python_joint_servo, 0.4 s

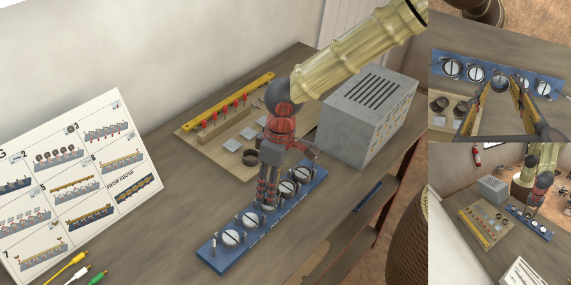R joints -47 7 32 97 0 43 21, 388 382 943, 0 0 -100, -44 90 0, 48. Torso joints 190. Base. Camera -99 910 1740, 60 -44 -67, -59 -81 0
arm.servo_j([-0.817, 0.124, 0.553, 1.697, 0.001, 0.757, 0.364])
arm.gripper.move(0.048)
torso.move(0.190)
base.move(0.000, 0.000, 0.000)

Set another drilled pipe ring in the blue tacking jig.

arm.servo_j([-0.817, 0.156, 0.578, 1.693, 0.000, 0.703, 0.363])
arm.gripper.move(0.044)
